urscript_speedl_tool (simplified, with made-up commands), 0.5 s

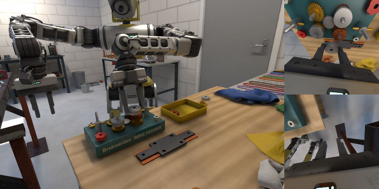R -338 215 491, 0 100 0, -84 0 -55, 33. L -35 206 476, 15 93 -34, 92 0 39, 43. Base. Camera 327, -1 32 95, 100 5 0

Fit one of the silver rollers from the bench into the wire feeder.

right: speedl(in_tool([0.000, 0.000, 0.000, 0.00, 0.00, 0.00]), a=5)
right: rq_move(180)
left: speedl(in_tool([0.111, -0.115, -0.043, -0.11, -0.01, -0.29]), a=5)
left: rq_move(179)
set_base([0.000, 0.000, 0.000])
